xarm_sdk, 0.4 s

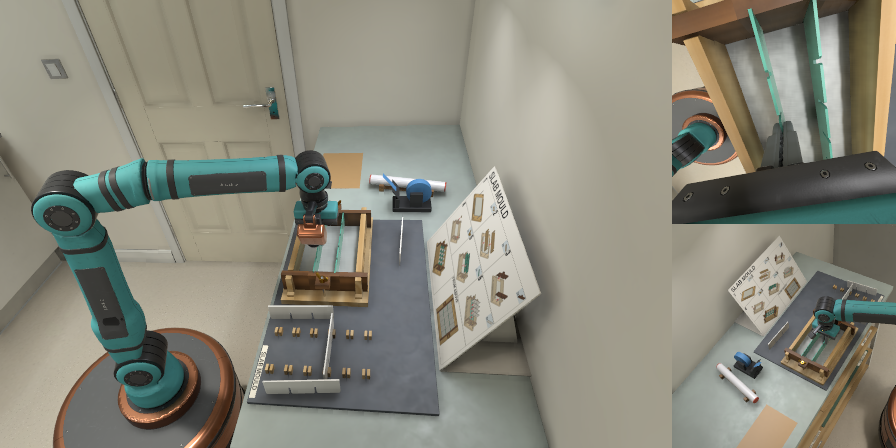R 662 12 81, 0 1 -100, 96 -29 0, 2. Camera 593 -861 845, 10 77 -63, 98 -19 -7
arm.set_servo_cartesian([662.0, 11.6, 80.8, -179.9, -0.3, 73.1])
arm.set_gripper_position(15)

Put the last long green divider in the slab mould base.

arm.set_servo_cartesian([661.9, 11.9, 74.0, -179.9, -0.3, 73.1])
arm.set_gripper_position(0)
